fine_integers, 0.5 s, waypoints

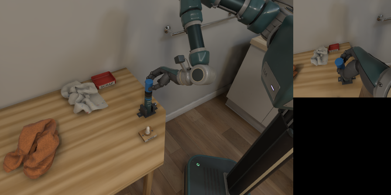R 488 -50 963, 71 25 -66, 33 -94 0, 24, tips 15 28 124, 24 67 125, 6 66 124, -10 42 56, -22 42 51. Base. Camera 435 525 1469, 8 -70 -71, -99 -15 4
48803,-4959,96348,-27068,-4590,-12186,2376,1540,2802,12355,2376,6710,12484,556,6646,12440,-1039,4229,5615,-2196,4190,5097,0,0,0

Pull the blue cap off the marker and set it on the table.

48850,-4895,97141,-27062,-4588,-12199,890,1864,5622,11250,2180,5332,12036,558,5406,11896,-1040,4329,5514,-2130,4111,5159,2,19,-2
